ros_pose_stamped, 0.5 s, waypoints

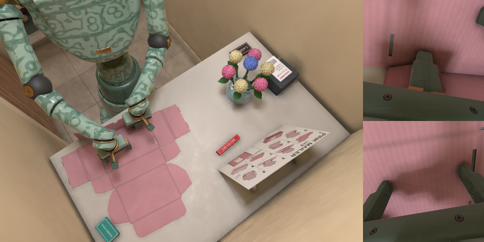R 505 -76 15, 1 0 -100, 24 -97 0, 99. L 411 32 22, 3 -19 -98, 17 -97 19, 0. Base. Camera 859 107 1148, -34 10 -94, 31 95 -1
right_pose: {position: {x: 0.5048, y: -0.0758, z: 0.0148}, orientation: {x: -0.992, y: -0.122, z: -0.007, w: 0.001}}
right_gripper: {position: 0.0993}
left_pose: {position: {x: 0.4107, y: 0.0316, z: 0.0215}, orientation: {x: 0.992, y: 0.087, z: 0.007, w: 0.094}}
left_gripper: {position: 0.0000}
base: {forward: 0.0000, left: 0.0000, turn_left: 0.000}

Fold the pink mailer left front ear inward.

right_pose: {position: {x: 0.5032, y: -0.0758, z: 0.0015}, orientation: {x: -0.992, y: -0.125, z: -0.008, w: 0.001}}
right_gripper: {position: 0.1000}
left_pose: {position: {x: 0.4606, y: 0.0629, z: 0.0338}, orientation: {x: 0.990, y: 0.087, z: 0.007, w: 0.108}}
left_gripper: {position: 0.0003}
base: {forward: -0.0001, left: 0.0000, turn_left: 0.000}
